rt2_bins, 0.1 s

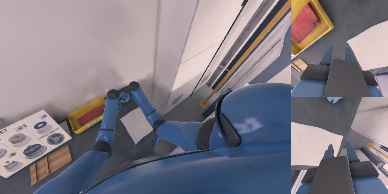R 589 -169 134, 13 -14 -98, 68 -71 19, 42. L 565 45 136, 10 17 -98, -47 -86 -19, 41. Base. Camera 97 -28 888, 54 -22 -81, -38 -92 0

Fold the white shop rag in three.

0 120 125 124 129 129 141 140 117 124 124 127 129 118 143 128 128 128
